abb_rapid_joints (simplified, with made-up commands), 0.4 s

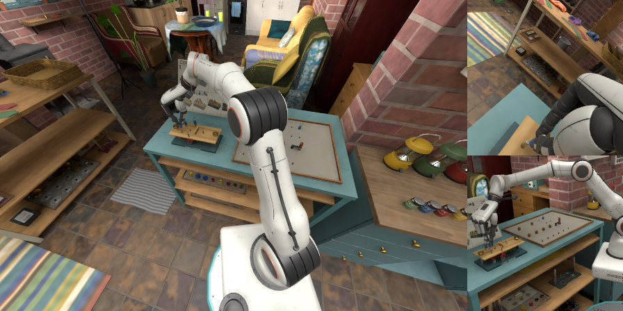R joints -20 33 70 18 72 -92, 664 360 142, 0 3 -100, 20 98 2, 0, tips 21 57 177, 24 76 178, 9 64 90, -15 60 80, -31 59 73. Torso joints 434. Base. Head -6 51. Camera 18 150 645, 62 -6 -78, -10 -100 0
MoveAbsJ [-20.0,32.8,69.5,17.5,71.8,-91.9], v10, fine, tool0;
g_MoveTo 0.0;
Set_thumb [20.6,56.9,176.6];
Set_index [24.0,75.6,178.3];
Set_middle [9.2,64.1,89.7];
Set_ring [-14.6,60.3,79.8];
Set_little [-31.0,59.2,72.6];
Set_torso [434.3];
Set_base [0.0,0.0,0.0];
Set_head [-5.7,51.3];

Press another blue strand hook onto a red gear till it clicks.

MoveAbsJ [-19.8,32.7,70.5,18.7,70.7,-92.5], v20, fine, tool0;
Set_thumb [22.2,64.8,173.7];
Set_index [25.1,67.6,175.6];
Set_ring [-14.9,60.9,79.4];
Set_little [-30.3,59.1,72.5];
Set_head [-5.8,51.3];
